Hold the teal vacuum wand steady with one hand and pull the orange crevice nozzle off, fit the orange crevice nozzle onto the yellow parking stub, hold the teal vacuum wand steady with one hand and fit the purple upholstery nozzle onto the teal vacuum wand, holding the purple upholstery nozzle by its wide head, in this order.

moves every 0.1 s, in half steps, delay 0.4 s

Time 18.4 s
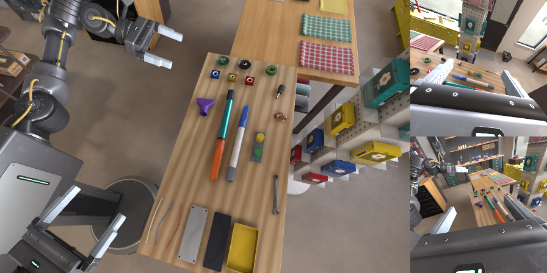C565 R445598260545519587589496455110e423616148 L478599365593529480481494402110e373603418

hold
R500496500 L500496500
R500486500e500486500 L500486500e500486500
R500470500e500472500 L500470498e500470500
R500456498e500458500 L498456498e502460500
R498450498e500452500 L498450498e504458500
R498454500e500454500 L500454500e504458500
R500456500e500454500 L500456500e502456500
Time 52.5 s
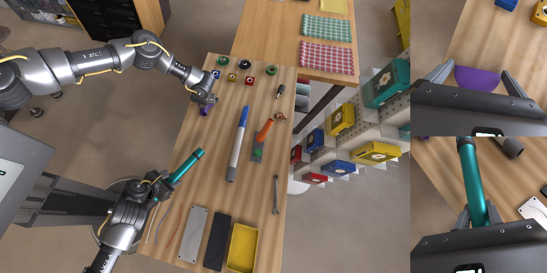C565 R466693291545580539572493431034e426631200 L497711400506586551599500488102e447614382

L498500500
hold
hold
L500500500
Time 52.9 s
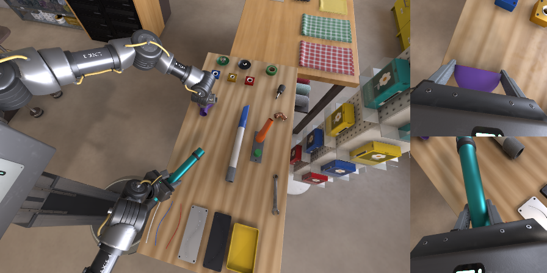C565 R466693291545580539572493431034e426631200 L497711400506586551599500488099e448614382

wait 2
L500486496
L502468492
L504442486
L504424480
L507424472498502494500
L513438462496506488500
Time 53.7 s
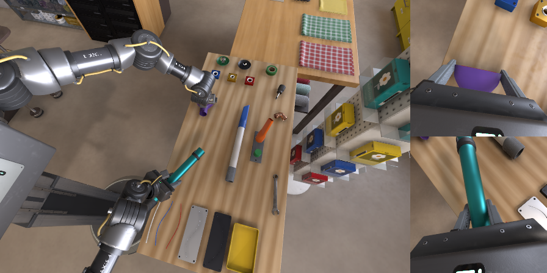C565 R467693291545580539572493431034e426631200 L497710400506586551599500488099e447613382

L521462456494510480500e488476520
L529482449491514474500e484482522
L529494445489516472500
L531496443489518470500
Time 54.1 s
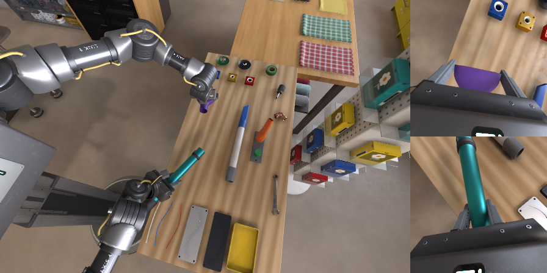C565 R467693291545580539572493431034e426631200 L498697396508586551599498487099e447606386

L531496441489518468500
L531494439487518468500
L529494441487518468500
L531492441487518468500
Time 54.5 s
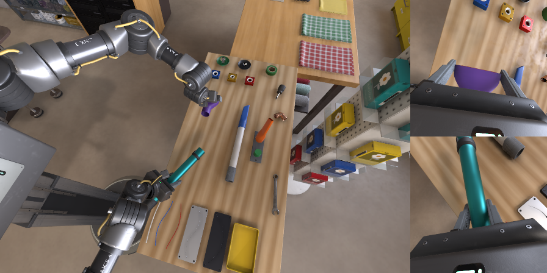C565 R467693291545580539572493431034e426631200 L503692386527585544596481478099e444603390

L529494441489516468500
L529492441489516468500
L529492439489518466500
L527490441489518468500
